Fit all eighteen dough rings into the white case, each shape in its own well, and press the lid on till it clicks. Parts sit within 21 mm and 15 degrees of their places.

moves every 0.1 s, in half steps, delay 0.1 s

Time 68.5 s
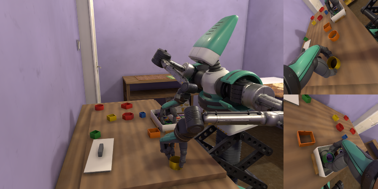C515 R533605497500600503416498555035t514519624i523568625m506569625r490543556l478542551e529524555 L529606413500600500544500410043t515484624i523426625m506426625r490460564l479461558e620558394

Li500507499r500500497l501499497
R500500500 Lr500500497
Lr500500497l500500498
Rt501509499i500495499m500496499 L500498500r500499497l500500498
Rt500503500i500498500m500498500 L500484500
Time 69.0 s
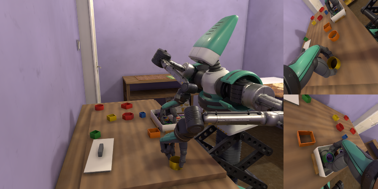C515 R533605497500600503416498555035t514519624i523568625m506569625r490543556l478542551e529524555 L529606413500600500544500410042t515484624i524427625m506427625r490460560l479460555e620558394

R500500500t500499500i500501500m500501500 L500470500r500499498l500499498
Rt500499500m500501500 L501456502
Rt500499500i500502500m500502500 L501450502
R501496502t500498500i500503500m500503500 L500456500r499499499l500499499
R501488502t500497500i500503500m500503500 L500470500
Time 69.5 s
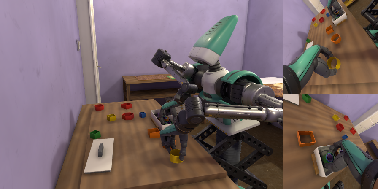C515 R533605497500600503416498555039t514517625i524570626m506571626r490543556l478542551e529524555 L529596413500600500544500410042t515485624i524427625m506427625r490459557l479459552e619557394

R500474500t500498500i500505500m500504500r500499502l500499501e506484508 L500484500
R500462500t501501500r500498504l501498503e510478510
R500458500t501503500r500497505l501498506
R503466500r500499506l500499504 Lr500499499
R500478500
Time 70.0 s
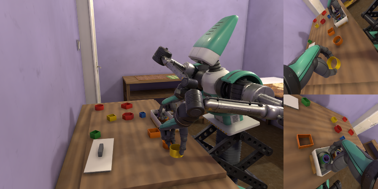C515 R533597497500600503416498555044t515516625i524576626m506575626r490541561l478540555e531520558 L529593413500600500544500410042t515485624i524427625m506427625r490458556l478459551e619557394

Rr500501503l500500502
Rr500500502
hold
R500500503500498500500t500498500i500502500m500503500r500499501l501500501 L501498504
R489500516500490500500t500493500i500508500m500508500r500499501 L501498530500504500500
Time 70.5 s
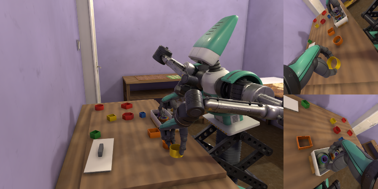C515 R533595497500600503416498555044t515517625i524576626m506576626r490541565l478540558e531519558 L529593413500600500544500410042t515485624i524427625m506427625r490457556l478459551e619557394

R478500530500478500500t500489500i500511500m500511500l500500501 L498500560498510501500
R468500543500470500500l500499501 L496500586498516501500
R462500552500466500500 L498500598500518500500
R459500555500462500500 L496500602500518500500
R459498552498462501500e503502602 L497500601500516500500e464490500
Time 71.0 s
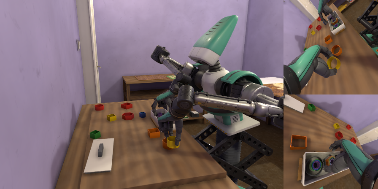C515 R524596509500600503404499529066t515506625i524587626m506587626r490540566l478539559e528520578 L528593435500600499532500405042t515485624i524427625m506427625r490457556l478459551e614557394

R461498553498464501500 L497500601500516500500
R462498552500464500500 L497498601500518500500
R461498553500462500500 L499502602502518499500
R459498555500462500500 L497500601502516499500
R461498553500464500500e535534604 L496500602500516500500
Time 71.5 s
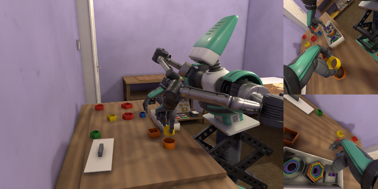C515 R515595521500600501400500498066t515506625i524587626m506587626r490540566l478539559e531523600 L528594459500600499518499402042t515485624i524427625m506427625r490457556l478459551e603555394

R461500553500464500500e542536594 L499500602500518500500
R461500553500462503500 L499500602501518502500
R461500553500462503500 L497500601501516502500e424488529
R464502551500466500500 L497500594500516500500e424482536
R466504547500468500500 L498500585500514500500
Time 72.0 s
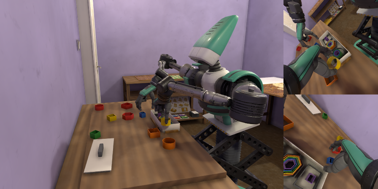C515 R505596535500600500407500464066t515506625i524587626m506587626r490540566l478539559e543535626 L528594487500600499502499400042t515485624i524427625m506427625r490457556l478459551e583552400

R474506538500474500500 L498500570500512500500
R482506526501482502500 L500500548500508500500
R490502513501490502500 L500498526503504500500
L501498507503502500500t500488498i499505499m501506498
hold
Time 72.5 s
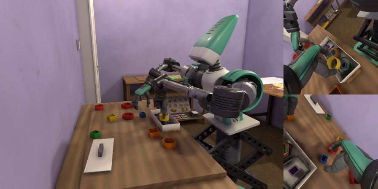C515 R499597542500600500415500448066t515506625i524587626m506587626r490540566l478539559e551542635 L528594501500600499494499400042t515485624i524427625m506427625r490457556l478459551e569550408

hold
R502512499t500503500i500499500m500497500 L522504486501500502500
R502526499500500497500t500508500i500493500m500492500 L542510475502500503500
R503536498t500512500i500489500m500488500 L532514480
R502536499t500511500i500489500m500488500 L511514491
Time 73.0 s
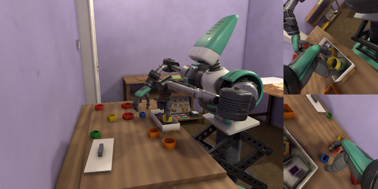C515 R500601542501600500415501448056t515511625i524582626m506582626r490540566l478539559e550543635 L533595497499600500494500400042t514485624i524427625m507427625r490457556l478459551e574552405

R501532502t500510500i500488500m500487500 L500516500
R498522501t500510500i500487500m500487500 L500516503
R500510500t500510500i500493500m500494500 L501518502e498498501
Rt500504499i500494499m500496499 L500518500
Ri500497499 L500520500
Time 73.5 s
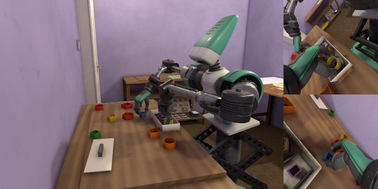C515 R500607542501600500415501448026t515525625i524566626m506566626r490540566l478539559e549545634 L533600497499600500493500400042t514485624i524427625m507427625r490457556l478459551e576553404

Rt501506498i499495499m500494498r500501498l500501498 L500524500
Rt501512497i499494498m500494497r500500497l501500497 L500520500
R500500500r500500497l501501497 L500510500
Rt501512497m499494498r500500497l501501498 L502504499
Rr500500497l501500498 Lt502488499
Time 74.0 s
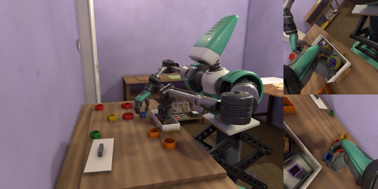C515 R500607542501600500415501448025t515525624i524565625m507564625r490540562l479540556e549545634 L533604497499600500494500400042t514484624i524427625m507427625r490457556l478459551e575555404

Ri499494499r500500497l500500498
L500502500
R500496500r500501497l500500498 Lt502491499i499504499m499505499
R502484499 Lt500497500i500501500m500502500
R502470499r500501498l500501498 L502502499t499501500i500499500m500499500
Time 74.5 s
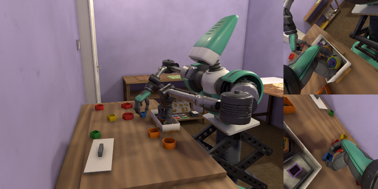C515 R500606542501600500415501448025t515525624i524565626m506564625r490541559l479540553e549545634 L533605497499600500493500400043t514485624i524427625m507427625r490457556l478459551e575555404

R502456499e507486502 Lt499501500i500499500
R500450500r499501499e507480499 Lt500502500i500498500m500498500
R500456500 L499498498t500503500i500498500m500498500
R500468500 L499490498t501504500i500497500m500497500
R500482500r500501499l500501499 L499472498t501505500
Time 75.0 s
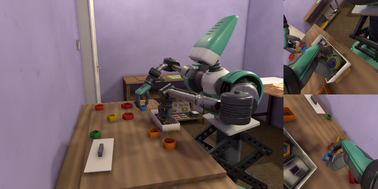C515 R500595542501600500415501448025t515525624i524565626m506564625r490542557l478541552e551542635 L533604497499600500493500400048t513487625i524424625m507423626r490457556l478459551e575555404

L500458500
L501456502t500501500i500498500m500498500r500501502l500501502
L501462502t500497500r500500503e500480503
L500478500r500501503l501502505
Lt501497500r500502506l501501503
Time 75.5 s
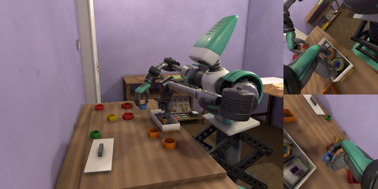C515 R500594542501600500415501448025t515525624i524565626m506564625r490542556l478542551e551541635 L533595497499600500494500400052t514488625i524421625m507420626r490458558l478460553e575552404

Lm499500500r500501505
Ll500500502
R502498499500498500500 L497500500498498501500t500502500i500497500m500497500r500500502
R508498497500488500500 L474500492500490500500t500508500i500491500m500492500r500500502l500500502
R514500495500478500500 L446500486500482500500t500511500i500489500m500489500r500500502
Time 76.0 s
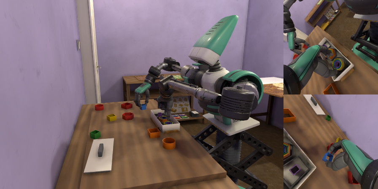C515 R501594542501600501417501445025t515525624i524565626m506564625r490542556l478542551e551542635 L531594496499600500497500400057t515489625i524417625m506417626r490460564l478461557e575551404

R517500492498470501500 L422502482500476500500l501500502
R520500490498466501500 L410502479500472500500e478496514
R523500490500464500500 L406500477500470500500e477494516
R523500490500462500500 L405498475501470502500e477498516
R521500488500462500500 L405500475501470502500e473496521
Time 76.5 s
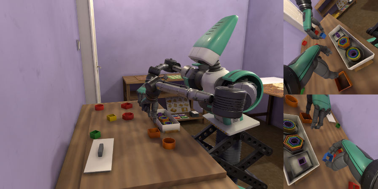C515 R506594539500600500438500422025t515525624i524565626m506564625r490542556l478542551e553544637 L507595491500600500522500402073t515497625i524409625m506409626r490459566l479461559e569551408

R521498488500464500500 L406502477500470500500
R523498490500464500500 L406502477498470501500
R523502490500462500500 L406504477498470501500
R520500490500462500500 L404500478501470502500e465494533
R521500488500462500500 L404500478501470502500
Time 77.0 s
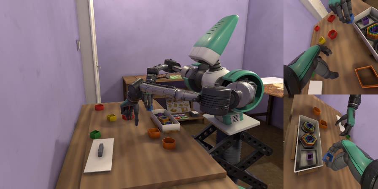C515 R511594536500600500465500406025t515525624i524565626m506564625r490542556l478542551e552544636 L484595486500600500545500411073t515498625i524409625m506409626r490459566l479461559e562551414

R524500489500464500500e491494492 L405498475500470503500
R523500490500464500500 L406498477500470503500
R523502490500462500500 L406500477498470501500
R521502488500462500500 L406500477498470501500e458500566
R520502490500466500500 L410500479500472503500e458500573
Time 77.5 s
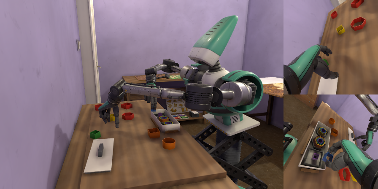C515 R517594533500600500500500400025t515525624i524565626m506564625r490542556l478542551e549544634 L458596479501600500568500427073t515498625i524409625m506409626r490459566l479461559e551551427

R518502491500470500500t500511498m500494498 L418498483500474503500e461504581
R517504492499474498500 L436500486500480503500e466508577
R512502496499480498500 L453500488498484501500e474508571
R506500498 L472498494
hold
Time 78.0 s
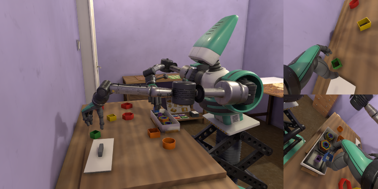C515 R521595531501600499524499403025t514524624i524564626m506564625r490542556l478542551e545543631 L441596475501600500581500441073t515498625i524409625m506409626r490459566l479461559e542552447

L500498500
hold
R504500502 L500502500t500498500i500503500m500503500
R521504514502500499500 L500514500501500502500t500492500i500509500m500508500
R534508524 L500526500502502503500t500488500i500513500m500512500
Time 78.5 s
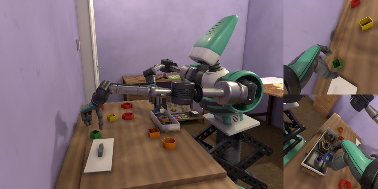C515 R523595532501600500524499403025t514524624i524564626m506564625r490542556l478542551e546544632 L440597475500600500581500441067t515495625i524413625m506412626r490459566l479461559e541553449

R528512519 L500534500t500489500i500512500m500512500
R511514507 L501534502t500490500i500512500m500512500
R501516502502500499500 L500530500t500491500i500512500m500513500
R500516500 L500522500t500490500i500505500m500506500
R502516499 L500510500t500494500i500502500m500503499
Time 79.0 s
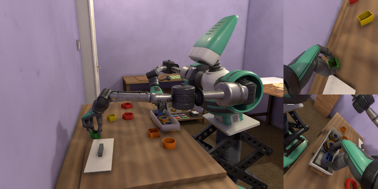C515 R527599535502600500523500403025t514524624i524564626m506564625r490542556l478542551e549546635 L440605475499600501580502440034t515480625i524431625m506430626r490459566l479461559e542556447

R502518499 Lt500498499i499502499m500502498
R500522500 Lt501495498i499505499m500505498r500500497l500500498
R500524500 Lt501491498i499506499m500506498
R500518500 Lr500500497l501500497
R500512500 Lt501489498i499506499m500506499r500500497
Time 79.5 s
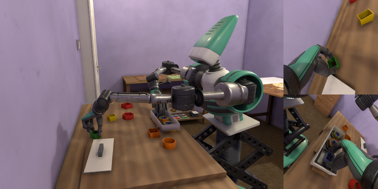C515 R527605535502600500524500403025t514524624i524564626m506564625r490542556l478542551e548548634 L440606475499600501580502440032t515479624i524432625m506432625r490459563l479461557e542557447

Ll501499498
Lr500500497l500500498
R500500500501500502500 Ll500500498
Li500506499r500499497l500500498
hold
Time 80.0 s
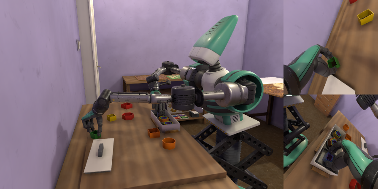C515 R527606535501600501524500403025t514524624i524564626m506564625r490542556l478542551e548548634 L440606475499600501580502440032t515479624i523432625m507432625r490460559l479460554e542557447

Rt501509498i500496499m500496499 L500498500r500499498l500499498
Rt500503500i500499500m500499500 L500486500
R500502500t500499500i500501500m500501500 L500470500r500499498
Rt500499500i500501500m500501500 L500454500
Rt500498500i500502500m500502500 L501448502r499499499l500499499
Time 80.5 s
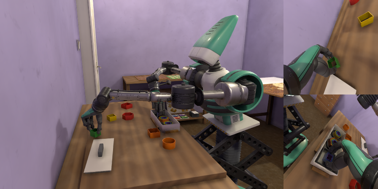C515 R527606535501600501523501403028t514523624i524566626m506565626r490542556l478542551e548548634 L440602475499600501580502440032t515479624i524433626m507432625r490458557l478459552e542556448

R500496500t500498500i500503500m500503500 L501456502
R500488500t500498500 L501468502
R500470500t501500500i500503500m500504500r500500503l500499503 L500484500
R502456499t501502500r500499504
R503456500r500497504l501498506
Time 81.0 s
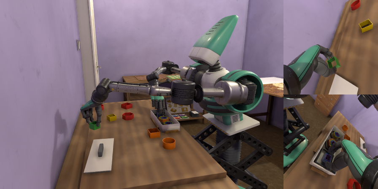C515 R527600535501600501523501403033t515522624i524570626m506570626r490542559l478541553e549547634 L440593475499600501580502440032t515479624i524433626m507432625r490457556l478458551e541552449

R502462499r500499505l500499503e504482499
R500478500r500499505l500500503e503486500
Rr500500504l500500502
hold
Rr500500501
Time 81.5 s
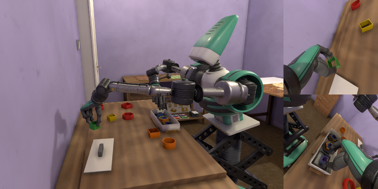C515 R527595535501600501523501403033t515523624i524570626m506571626r490540565l478540558e549545634 L440593475499600501580502440032t515479624i524433626m507432625r490457556l478458551e541552449

R496500501t500498500i500503500m500502500r500500501l501500501
R468500502500502500500t500492500i500508500m500508500
R436500502t500487500i500513500m500513500
R408500506498504501500t500484500i500516500m500516500l500499501
R394500507498504501500t500483500i500517500m500516500e468490469 L500500500
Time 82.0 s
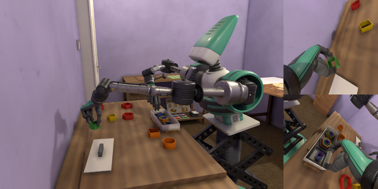C515 R517596535501600501522500403053t515513625i524581626m506581626r490540566l479540559e547545633 L440593475499600501580502440032t515479624i524433626m507432625r490457556l478458551e541552449

R388498506498504501500t500482500i500517500m500517500
R388498506501506502500t500485499i500513499m500514499
R395500505501506502500i500507499
R405502505500504503500e465496459
R425504505500504503500m500501500
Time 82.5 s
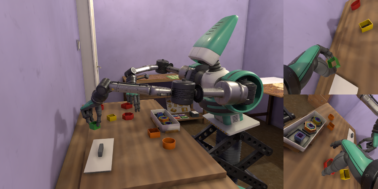C515 R485596537501600500518500402096t515491624i524603625m506603625r490540566l478539560e535543620 L440593475499600501580502441032t515479624i524433626m507432625r490457556l478458551e541552449

R445506505
R471504502
hold
hold
hold
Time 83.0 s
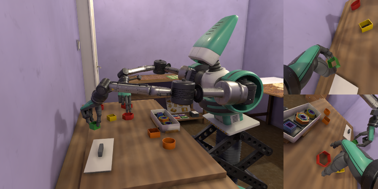C515 R478597538500600500517500401096t515490624i524603625m506603625r490540566l478539560e532544617 L440593475499600501580502440032t515479624i524433626m507432625r490457556l478458551e541552449

hold
R499512498t500505501i500498500m500497500
R498528497499500498500t500511501i500493500m500491500
R499536498t500513500i500489500m500488500
R499536498t500510500i500489500m500488500
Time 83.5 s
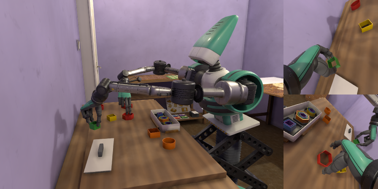C515 R477601537501600500516500401084t515498625i524597626m506597625r490540566l478539560e531545616 L440593475499600501580502440032t515479624i524433626m507432625r490457556l478458551e541552449

R502530499t500510500i500489500m500488500
R502522499t500511500i500489500m500488500
Rt500505500i500490500m500495500
R501502502t500498500i500495500m500501500
R501502502t500503500i499500500m500498500
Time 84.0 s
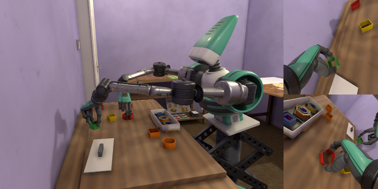C515 R477606537501600500517499401059t515509625i524582626m506583625r490540566l478539560e531548616 L440593475499600501580502440032t515479624i524433626m507432625r490457556l478458551e541552449

Rt501510500i499499500m500496500r500501498l501501498
Rt501514499i499497500m500494499r500500497
R500498500t501512499r500500497l501500497
R500486500t501512499i500494500m500493499r500500497l500500498
R502470499t500511499r500500497l500500498e500484497
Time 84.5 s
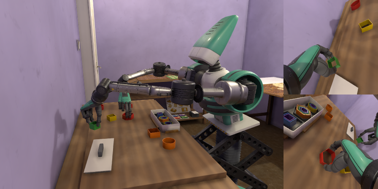C515 R477606537501600500517500401057t515511625i523583626m506583625r490540563l479540557e531548616 L440593475499600501580502440032t515479624i524433626m507432625r490457556l478458551e541552449

R502454499i500494499r500500497l500500498e504476499
R502448499r500500497l501501498
R500456500
R500470500r500501497l500501498
R500482500
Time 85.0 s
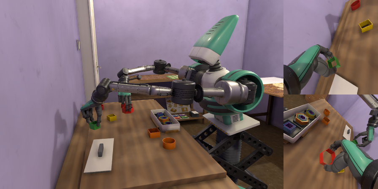C515 R477596537500600500516500401057t515510625i524582625m507582625r490540559l479541554e531544616 L440593475499600501580502440032t515479624i524433626m507432625r490457556l478458551e541552449

hold
Rr499501499l500501498
hold
R506500498
R527500486r500501499
R552498472500498500500
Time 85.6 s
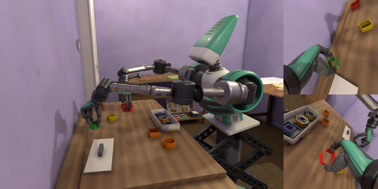C515 R478594537501600500516500401057t515510625i524582625m507582625r490542557l478542551e532543616 L440593475499600501580502440032t515479624i524433626m507432625r490457556l478458551e541552449

R573496464e514486517
R584498458500498503500
R588500454
R590498453
R590498453498498501500e507484502
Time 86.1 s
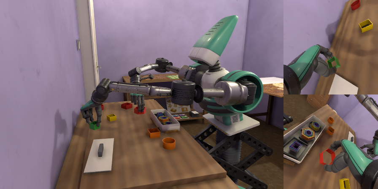C515 R499594526499600500518500402057t515510625i524582625m507582625r490542556l478542551e535541620 L440593475499600501580502441032t515479624i524433626m507432625r490457556l478458551e541552449

R588500454500498503500e504478495 Li499507498m499505499
R582500456e500478490
R576504461498498501500e497482487
R561504468
R546504477
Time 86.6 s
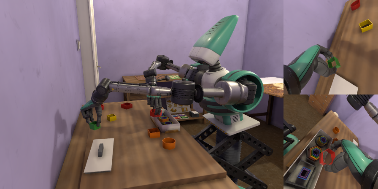C515 R521595514497600500519500402057t515510625i524582625m507582625r490542556l478542551e536536618 L440593475499600501580502441032t515480624i524433625m506432626r490457556l478458551e541552449

R524502489
hold
hold
R500500500
R504500502
R521506514502500499500
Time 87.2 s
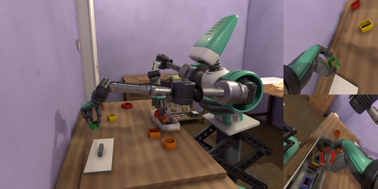C515 R525595512497600499519500402057t515510625i524582625m507582625r490542556l478542551e535534617 L440593475499600501580502440032t515480624i524433625m506432626r490457556l478458551e541552449

R534510524
R526512520500500497500
R509514508
R500516500
R499516498
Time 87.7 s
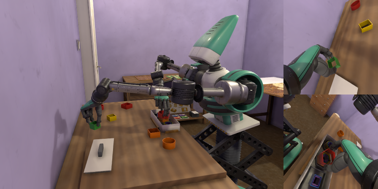C515 R530598516499600500519500402057t515510625i524582625m507582625r490542556l478542551e537536621 L440593476499600501580502440032t515480624i524433625m506432626r490457556l478458551e541552449

R500518500
R501520502501498502500
R501522502e496500495
R500522500e496500495
R500518500e496504495
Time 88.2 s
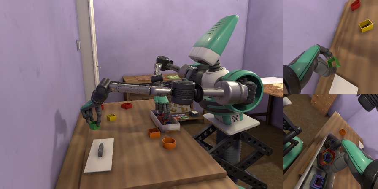C515 R530604516498600500520501402057t515510625i524582625m507582625r490542556l478542551e536537620 L440593475499600501580502440032t515480624i524433625m506432626r490457556l478458551e541552449

R500512500e498502497
hold
hold
hold
hold
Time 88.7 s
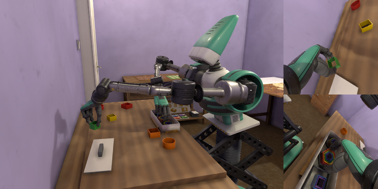C515 R530606516498600500520500402057t515510625i524582625m507582625r490542556l478542551e536538619 L440593475499600501580502440032t515480624i524433625m506432626r490457556l478458551e541552449

R500502500t500506500i500498500m500497500
Rt499500500i500500501m500499500
R500504500t500499500i500501500m500501500
Rt500499500i500502500m500502500
R500496500t500498500m500503500
R503486500t500498500i500502500
R503470500i500502500m500502500r500499501l500499501
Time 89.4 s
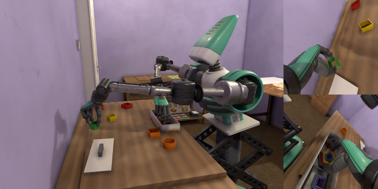C515 R530605516498600500520501402062t515508625i524584625m507585625r490542556l478542551e536538619 L440593475499600501580502440032t515480624i524433625m506432626r490457556l478458551e541552449

R503458500r500497503
R500456500t501500500r500499506l501498505
R500462500t500501500r500499505l500499503
R500478500l501499505
Rr500500502l500499504
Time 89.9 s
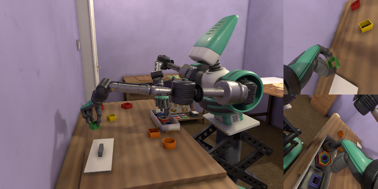C515 R530596516498600500520501402064t515507625i524586625m507586625r490540562l478540556e537536621 L440593475499600501580502440032t515480624i524433625m506432626r490457556l478458551e541552449

Rr500500502l501499504
Rr500500502l500500502
R496498501499502498500t500497500i500503500m500503500r500500502
R474498505499510498500t500492500i500509500m500509500r500500502e505496504
R449500512500522500500
